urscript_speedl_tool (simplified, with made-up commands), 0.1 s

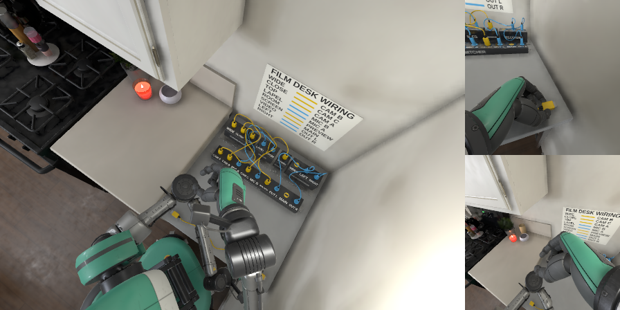R -28 522 137, -61 74 27, 41 0 91, 10, tips 15 29 124, 15 65 126, 6 43 74, -10 40 66, -22 39 59. L 190 1015 -109, 56 74 -37, -55 0 -84, 5, tips 17 -32 124, 16 -61 125, 6 -44 72, -10 -40 64, -21 -39 58. Base. Camera 1028, 8 93 36, 100 -8 0

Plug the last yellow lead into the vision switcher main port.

right: speedl(in_tool([0.000, 0.000, 0.000, 0.00, 0.00, 0.00]), a=5)
right: rq_move(229)
right: set_thumb([0.000, 0.000, 0.000])
right: set_index([0.000, 0.000, 0.000])
right: set_middle([0.000, 0.000, 0.000])
right: set_ring([0.000, 0.000, 0.000])
right: set_little([0.000, 0.000, 0.000])
left: speedl(in_tool([0.019, -0.009, -0.019, 0.00, 0.00, 0.00]), a=5)
left: rq_move(255)
left: set_thumb([0.000, 0.000, 0.000])
left: set_index([-0.006, 0.014, -0.002])
left: set_middle([0.000, -0.002, -0.022])
left: set_ring([0.000, 0.000, -0.023])
left: set_little([0.001, -0.010, -0.008])
set_base([0.000, 0.000, 0.00])
